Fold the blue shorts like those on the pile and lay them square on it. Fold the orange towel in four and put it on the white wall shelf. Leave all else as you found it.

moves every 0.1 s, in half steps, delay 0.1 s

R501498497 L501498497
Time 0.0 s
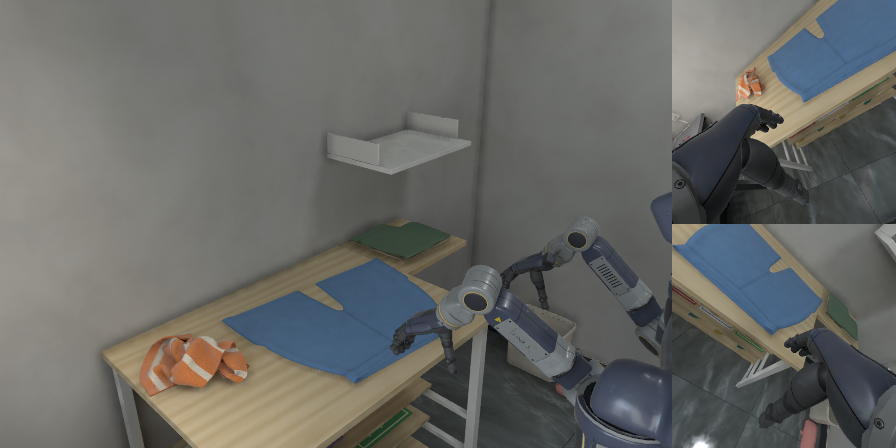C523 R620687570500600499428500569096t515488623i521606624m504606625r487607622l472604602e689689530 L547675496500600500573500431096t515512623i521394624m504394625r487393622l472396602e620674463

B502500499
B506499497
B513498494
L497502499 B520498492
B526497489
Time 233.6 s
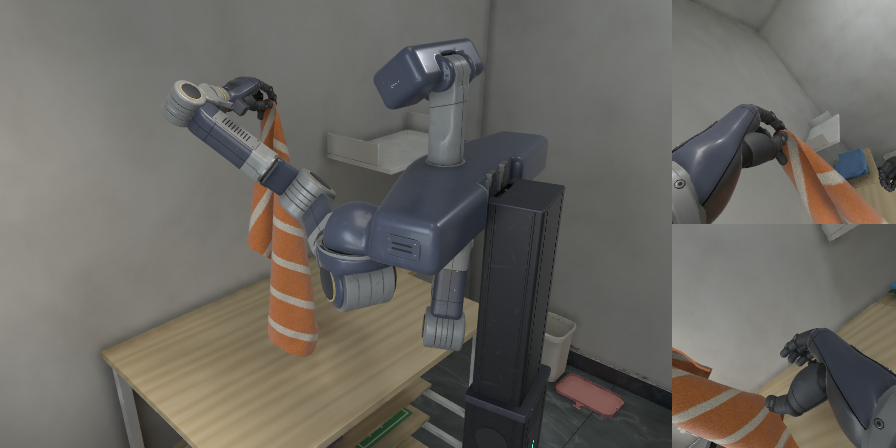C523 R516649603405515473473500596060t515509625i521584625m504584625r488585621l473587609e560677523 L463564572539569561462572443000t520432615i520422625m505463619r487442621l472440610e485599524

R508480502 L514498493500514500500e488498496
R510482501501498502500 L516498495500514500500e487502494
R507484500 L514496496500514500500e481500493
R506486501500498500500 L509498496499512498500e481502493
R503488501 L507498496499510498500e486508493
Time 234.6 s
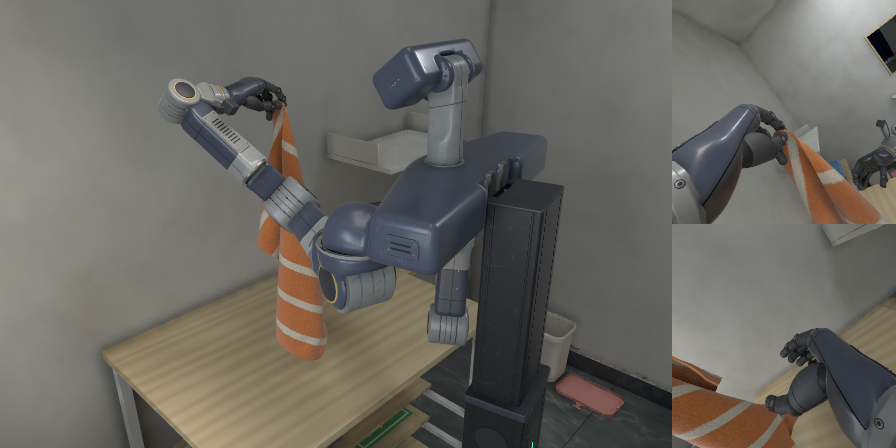C523 R518643604405514471471500596060t515509625i521584625m504584625r488585621l473587609e564678529 L468564571549570553452572449000t520432615i520422625m505463619r487442621l472440610e480600522

hold
hold
L499498496
R499500496 L499498496
hold
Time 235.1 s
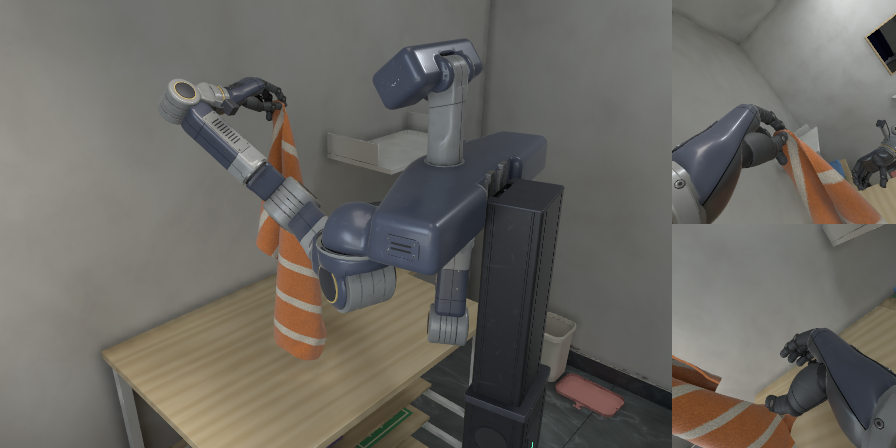C523 R518643604405514471471500596060t515509625i521584625m504584625r488585621l473587609e564678529 L467564571549570553453572449000t520432615i520422625m505463619r487442621l472440610e480600522

L501498497
hold
hold
hold
hold
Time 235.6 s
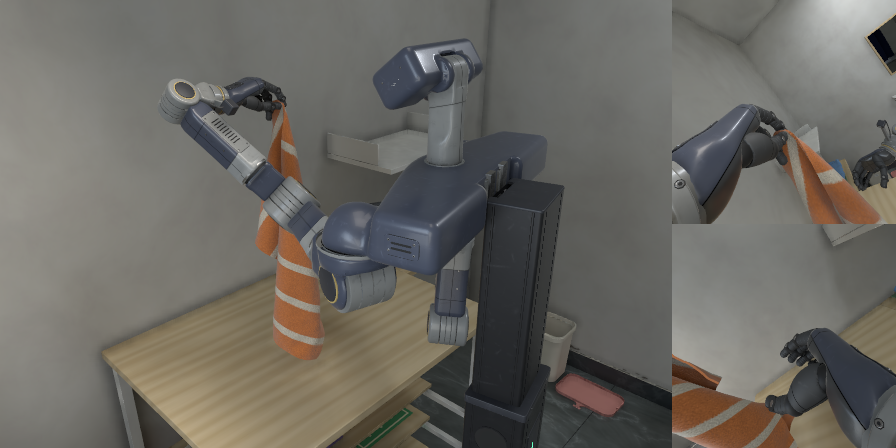C523 R517643604405514471471500596060t515509625i521584625m504584625r488585621l473587609e564678529 L467564571549570553453572449000t520432615i520422625m505463619r487442621l472440610e480600522

hold
hold
hold
hold
hold
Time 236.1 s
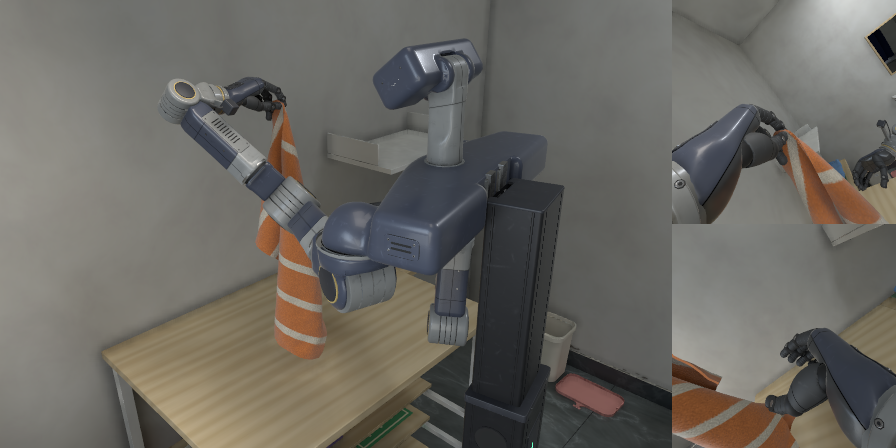C523 R517643604405514471471500596060t515509625i521584625m504584625r488585621l473587609e564678529 L467564571549570553453572449000t520432615i520422625m505463619r487442621l472440610e480600522

hold
hold
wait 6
R491494494t500502500i500497500m500497500r500497500l500495500
R482490490500502500500t500504500i500495500m500495500r500495500l500494500
R477488487500504500500l500494500
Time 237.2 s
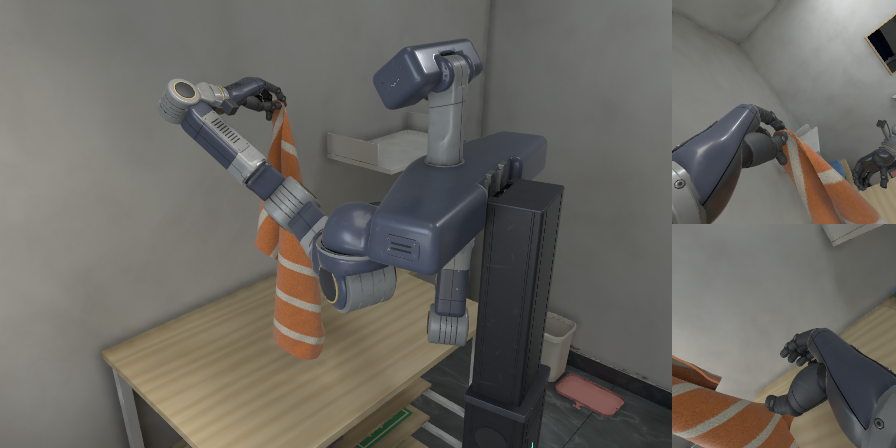C523 R516642604405514471471500596058t515510625i521583625m504583625r488584621l473584609e563678528 L467564571549570553453572449000t520432615i520422625m505463619r487442621l472440610e480600522

R473484484501506502500t500504500i500495500m500495500r500495500
R468482485500506500500t500504500
R466482484500506500500t500501500i500499500m500499500
R463482484500506500500t500508499i500495500m500498500e494492480
R462482482500506500500t500502500i500499500m500499500e497492481
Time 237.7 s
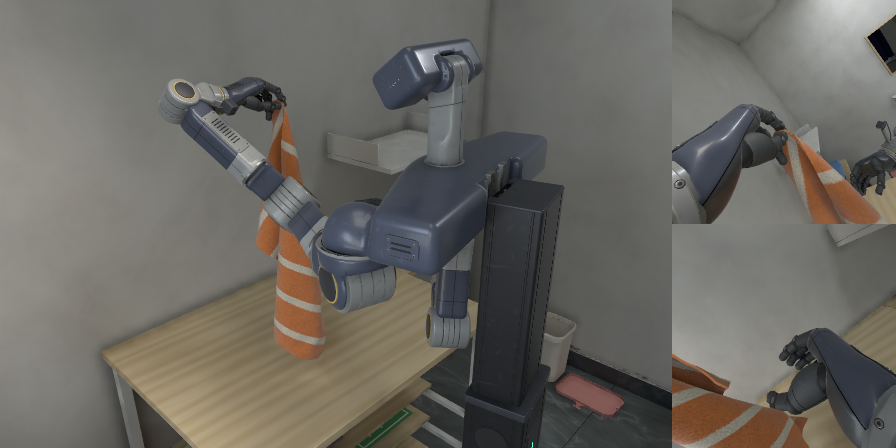C523 R507638601404514476476500597048t515515625i521578625m504578625r488578621l473580609e562677523 L467564571549570553453572449000t520432615i520422625m505463619r487442621l472440609e480600522

R462482482500506500500t500507499i500496500m500497500
R461480480500506500500t500498500i500502500m500501500
R462480482500506500500m500501500
R462480482501506502500
R462482482501506502500
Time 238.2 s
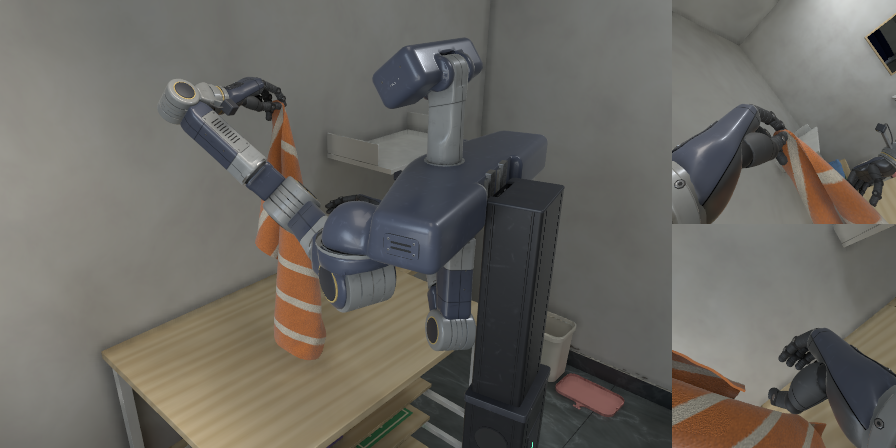C523 R496634597403514481481500598044t515518624i521576625m504577625r488578621l473580609e564676520 L467564571549570553453572449000t520432615i520422625m505463619r487442621l472440610e480600522

R465482483500506500500
R468482485500506500500
R471486485
R475488488500504500500
R481490489500504500500
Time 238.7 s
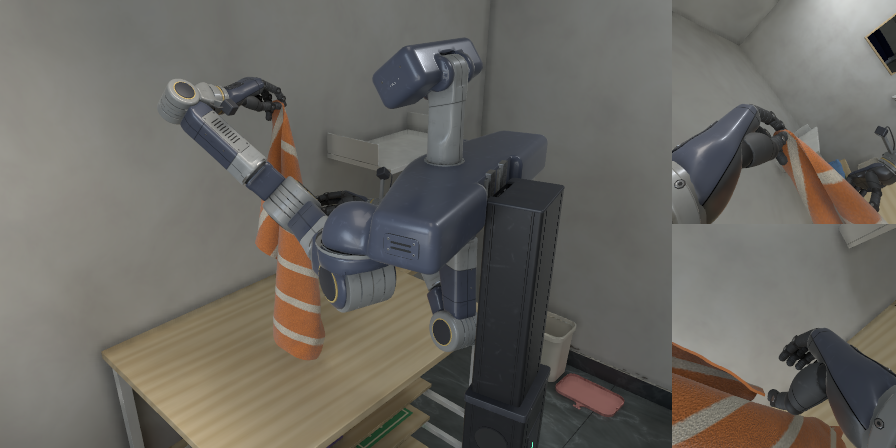C523 R487629593402514486486500599045t515517624i521577625m504577625r488578621l473580609e568677524 L467564571549570553453572449000t520432615i520422625m505463619r487442621l472440610e480600522

R490492492
hold
hold
hold
hold
hold
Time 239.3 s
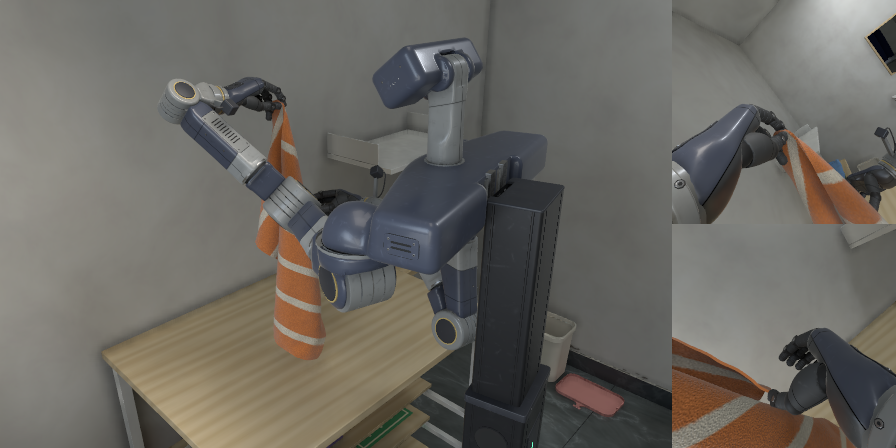C523 R485628593402514488487500599045t515517624i521577625m504577625r488578621l473580609e569678526 L467564571549570553453572449000t520432615i520422625m505463619r487442621l472440610e480600522

R503500498
hold
hold
hold
R495500496
R485502495
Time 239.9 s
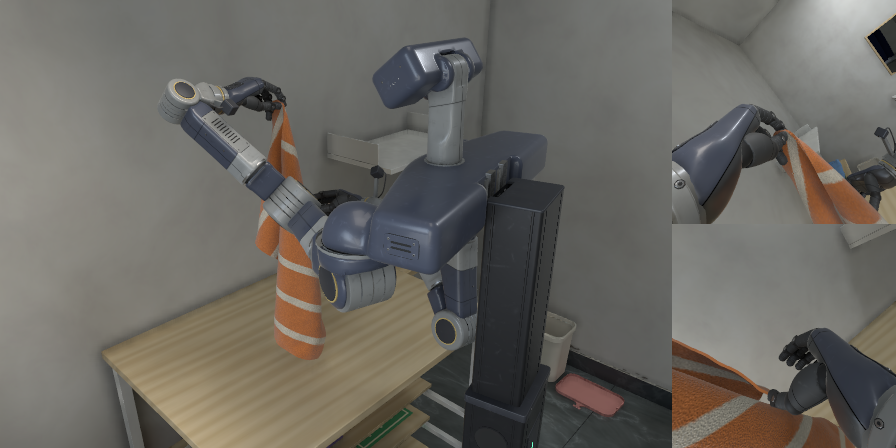C523 R484628593402514488487500599045t515517624i521577625m504577625r488578621l473580609e569678526 L467564571549570553453572449000t520432615i520422625m505463619r487442621l472440610e480600522

R479502497
R476502497
R475504495
R472504494
R472502494
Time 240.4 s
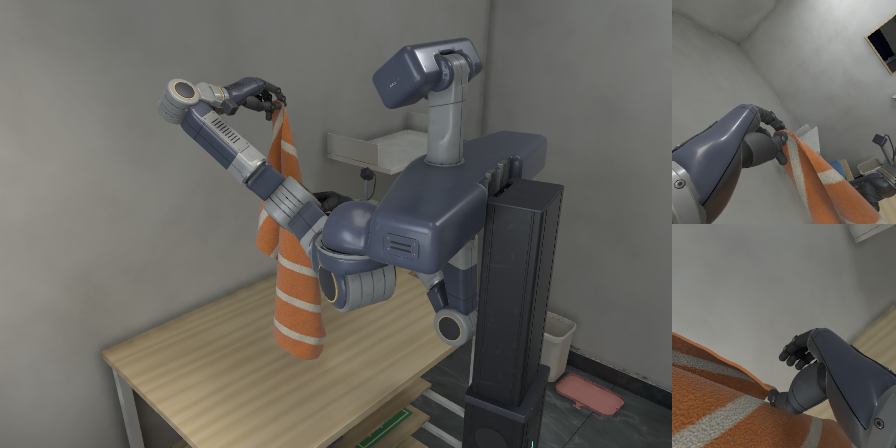C523 R477629592402514488487500599045t515517624i521577625m504577625r488578621l473580609e572679534 L467564571549570553453572449000t520432615i520422625m505463619r487442621l472440610e480600522

R472502494
R473504496
R476504497e514498558
R481502496
R486502497
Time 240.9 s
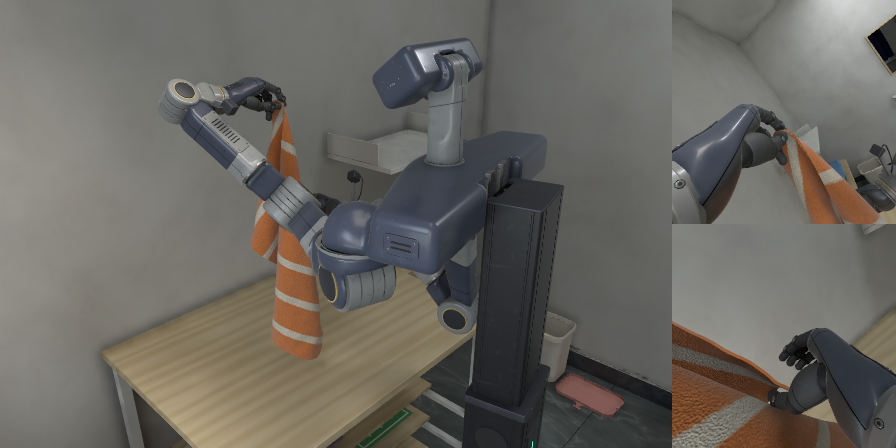C523 R470631592402514488488500599045t515517624i521577625m504577625r488578621l473580609e575679547 L467564571549570553453572449000t520432615i520422625m505463619r487442621l472440610e480600522

R492500496
R498500497
hold
hold
hold
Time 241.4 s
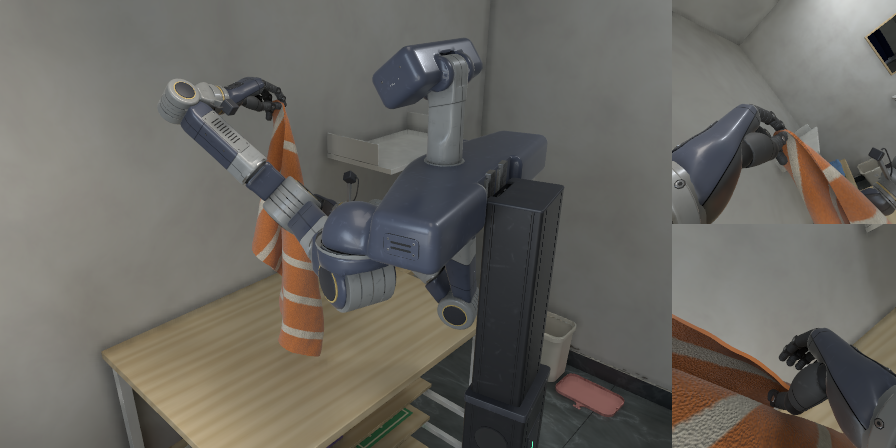C523 R469631592402514488488500599045t515517624i521577625m504577625r488578621l473580609e575678550 L467564571549570553453572449000t520432615i520422625m505463619r487442621l472440610e480600522

hold
hold
hold
hold
Rt500505500i500495500m500495500r500495500l500494500
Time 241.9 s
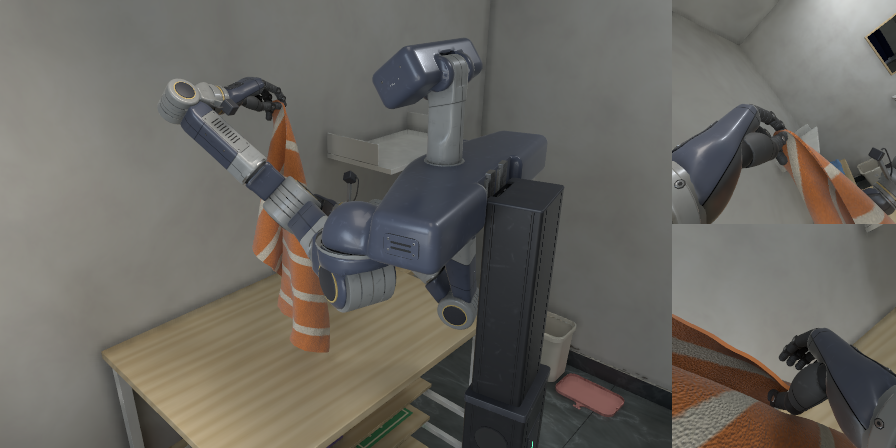C523 R469631592402514488488500599045t515517624i521577625m504577625r488578621l473580609e575678550 L467564571549570553453572449000t520432615i520422625m505463619r487442621l472440609e480600522

hold
Ri500495500m500495500r500495500l500494500
Rt500504500i500495500m500495500r500495500l500494500
Rt500503500i500495500m500495500r500495500l500495500
Rt500504500i500495500m500495500r500495500l500495500
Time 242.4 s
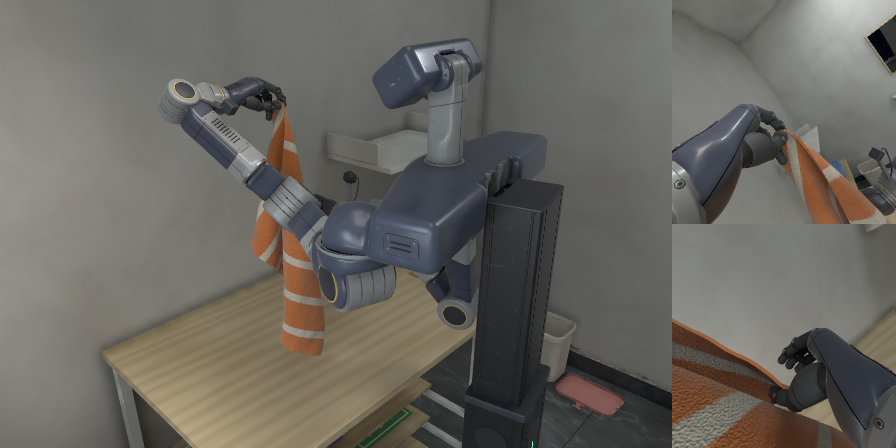C523 R469631592402514488488500599031t515523624i521569625m504569625r488570621l473571609e575678549 L467564571549570553453572449000t520432615i520422625m505463619r487442621l472440610e480600522

Rt500504500i500495500m500495500r500495500l500495500
Rt500504500i500495500m500495500r500495500l500495500
Rt500504500i500495500m500495500r500495500l500495500
Rt500504500i500494500m500495500r500495500l500495500
Rt500504500i500494500m500495500r500495500l500495500
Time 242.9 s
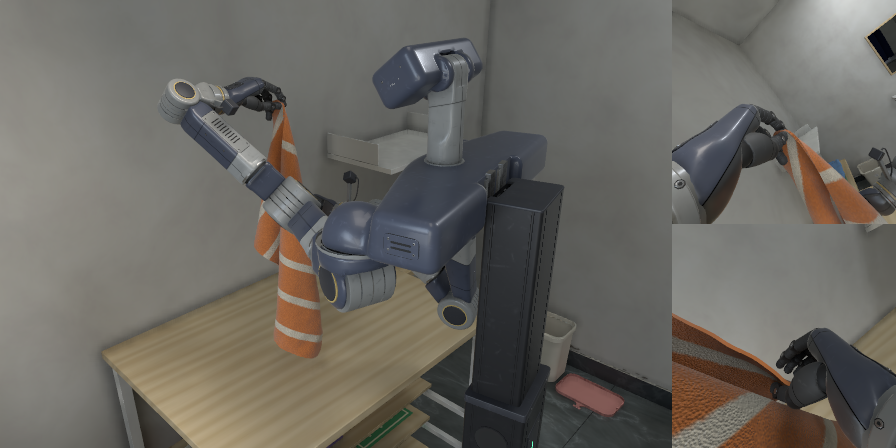C523 R469631592402514488488500599018t515528624i521562626m504562625r488563622l472563609e575678549 L467564571549570553453572449000t520432615i520422625m505463619r487442621l472440610e480600522

Rt500504500i500494500m500495500r500495500l500496500
Rt500505500i500494500m500495500r500495500l500495500
Rt500505500i500494500m500495500r500495500l500495500
Rt500505500i500494500m500495500r500495500l500495500
Rt500505500i500494499m500495500r500495500l500495500
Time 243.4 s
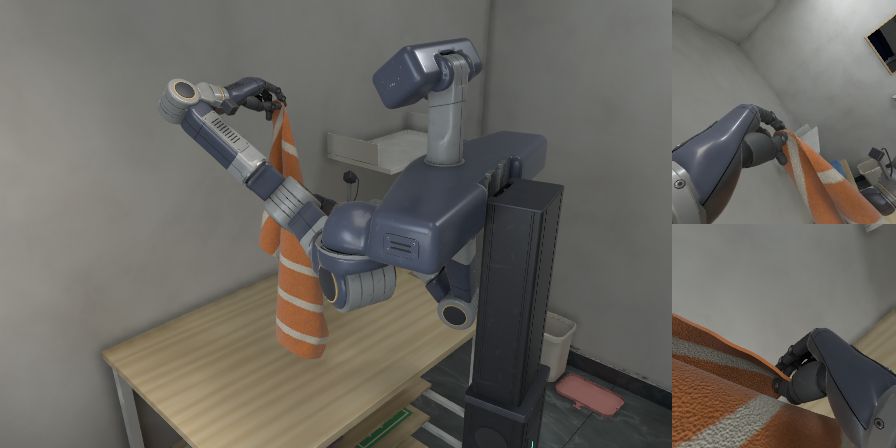C523 R469631592402514488488500599004t515535624i521553626m504554626r488555622l472556609e575678550 L467564571549570553453572449000t520432615i520422625m505463619r487442621l472440610e480600522

Rt500505500i500494498m500495500r500495500l500495500
Rt499506500m500494500r500495500l501495500
Rt500508499r500495500
Rt501516495i499491497m500495497
Rt503532486i498482493m501491494l500499500
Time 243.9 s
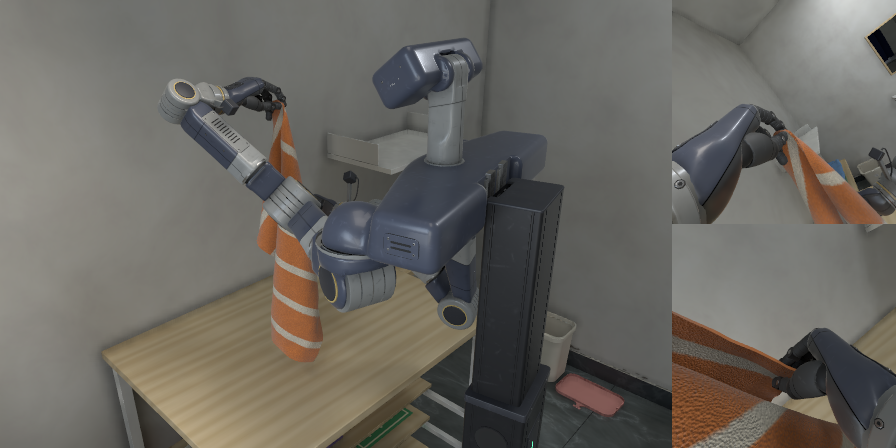C523 R469631592402514488488500599000t515536626i521551626m504550627r488548622l473550609e575678550 L467564571549570553453572449000t520432615i520422625m505463619r487442621l472440610e480600522

Rt506544474i497474487m501487491
Ri497475487
Rt506544475m500487493
hold
hold
